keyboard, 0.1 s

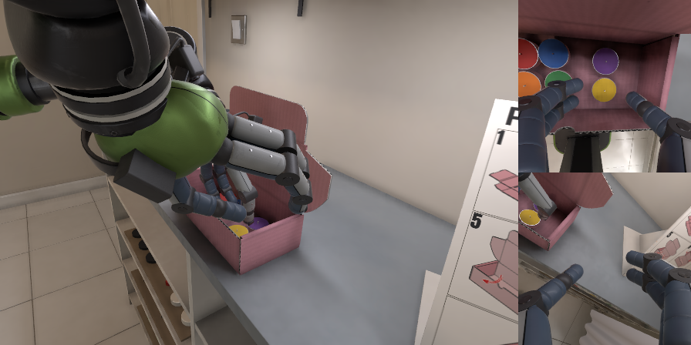R 10 140 239, 63 66 41, 78 -55 -30, 50, tips 0 -34 145, 12 33 147, -12 33 146. L -24 251 407, 26 97 2, 56 -13 -82, 52, tips 0 34 146, 12 -33 147, -12 -38 147. Base. Camera 313, 2 42 91, 100 -5 0

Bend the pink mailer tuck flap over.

L> x2
